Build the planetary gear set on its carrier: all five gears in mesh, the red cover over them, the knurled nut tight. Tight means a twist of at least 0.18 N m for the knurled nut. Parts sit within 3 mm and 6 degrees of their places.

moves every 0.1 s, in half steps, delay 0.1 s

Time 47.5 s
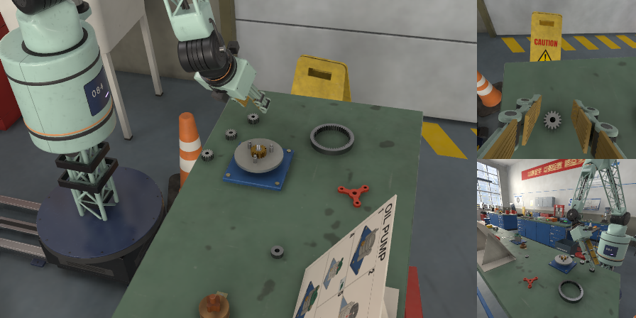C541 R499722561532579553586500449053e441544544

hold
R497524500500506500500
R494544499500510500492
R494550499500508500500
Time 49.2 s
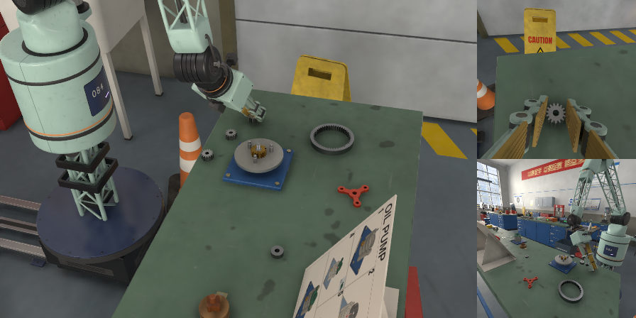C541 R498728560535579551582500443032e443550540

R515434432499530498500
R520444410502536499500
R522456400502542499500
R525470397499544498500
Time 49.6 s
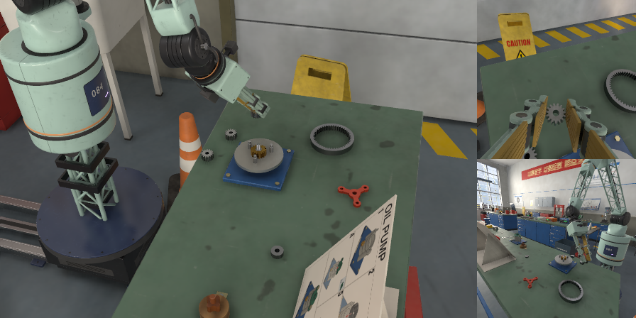C541 R501715546545579542568501426032e433540542

R524478393499546498500
R524486393499542498500
R524492399497536500500
R520502420496528498500
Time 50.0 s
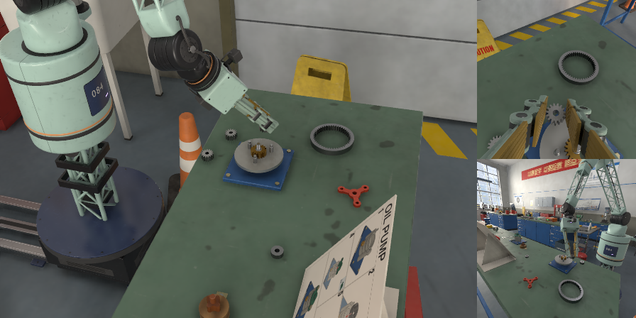C541 R506711524555579528544502410032e426538538

R515510445496518498500
R506510472496510498500
hold
hold
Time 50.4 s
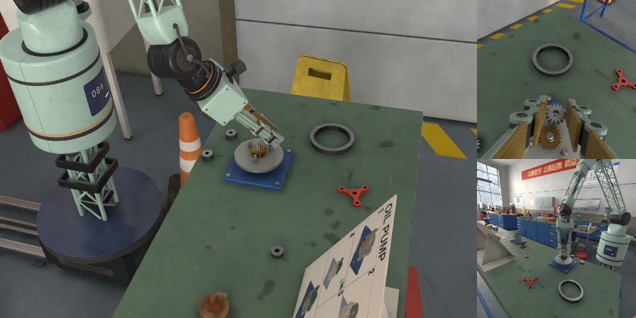C541 R509712514558578521534501406032e426540535

hold
R500502500
hold
hold
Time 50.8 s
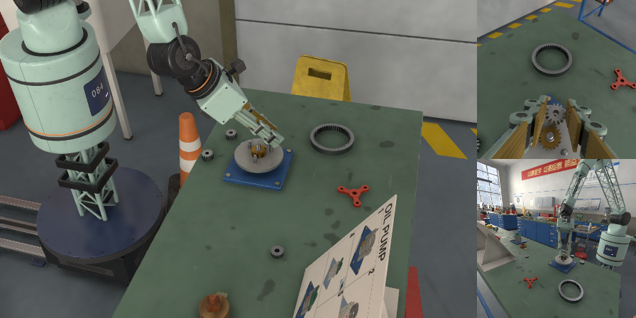C541 R509712514558579520533500406032e426539536

hold
R500500500
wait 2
R500502500
R500506500
R500510500500502500500
R500510500
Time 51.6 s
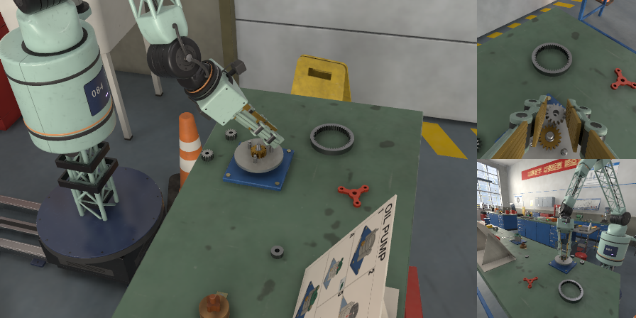C541 R509713514558579521533500406032e426540535

R500510500
R500510500
R500510500
R500510500
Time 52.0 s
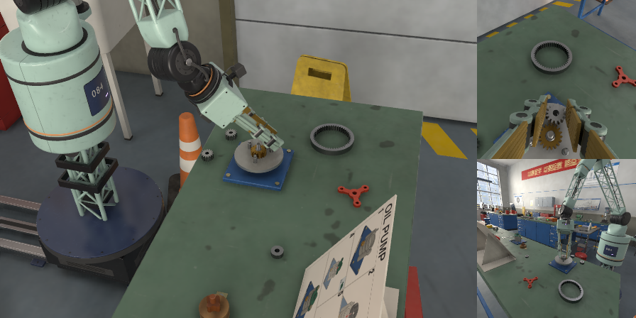C541 R509715514558579520533500405032e427541534

R500510500
R500510500
R500510500
R500510500
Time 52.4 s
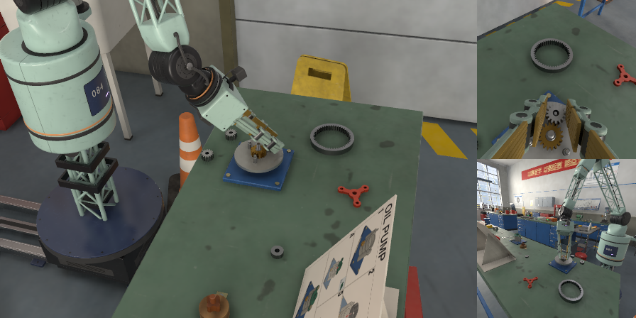C541 R509717514558579520533500405032e428543533

R500510500
R500510500
hold
R500504500
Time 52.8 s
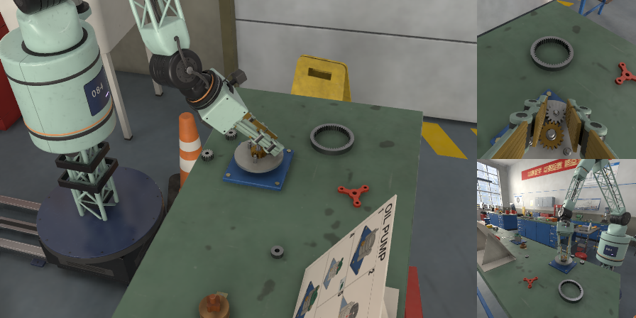C541 R509720514558579520532500405032e429544532

hold
hold
R500500500
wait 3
R500500500500500500514
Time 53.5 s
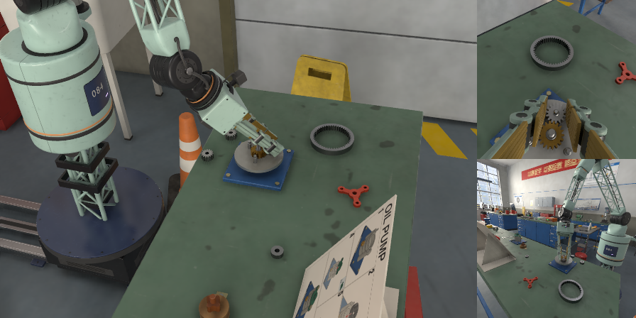C541 R509720514559579520532500405032e429545532

R500500500500500500509
hold
hold
R500490500
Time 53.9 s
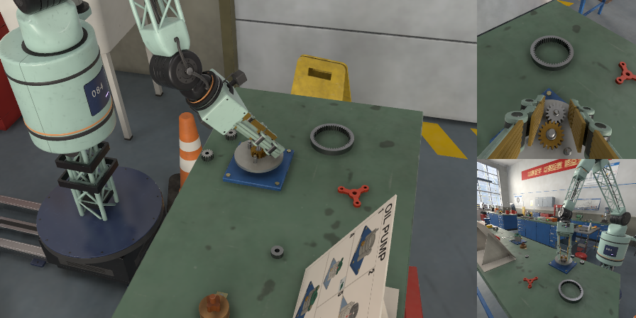C541 R509720514558579520532500405041e429545532

R500466500500502500500
R493448501502512506500
R475450507507534518500
R462464510508552527504
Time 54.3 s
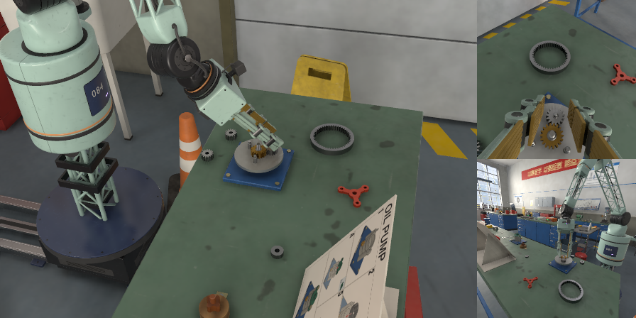C541 R508713514558580517526502404041e426540536

R456480515508562529500
R456494512508562529507
R459502513506562526500
R460506511503562523500
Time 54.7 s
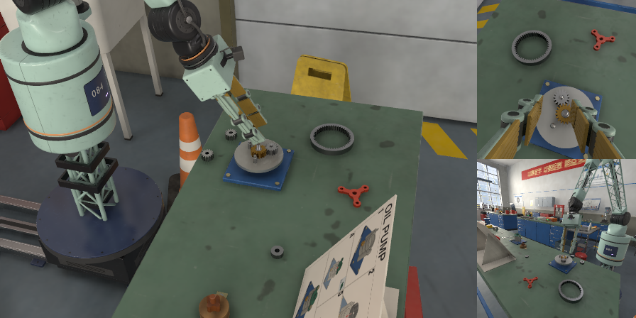C541 R499709517546589501483510402048e423528550

R462508513501564520503
R459512513498568520500
R462512513497562518500
R472510513496544514500
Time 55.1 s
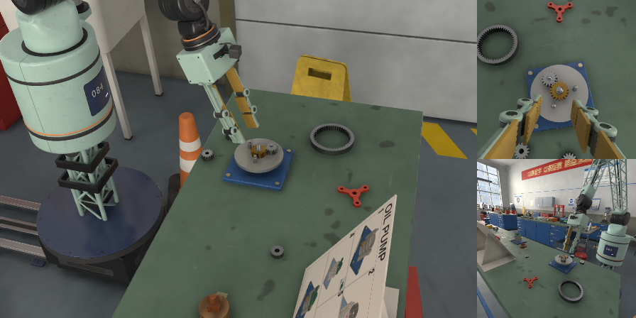C541 R491710519532594485440507420051e425524561

R484510505496528508500
R488510504495520504500
R487510503495518504505
R488508504494518502500
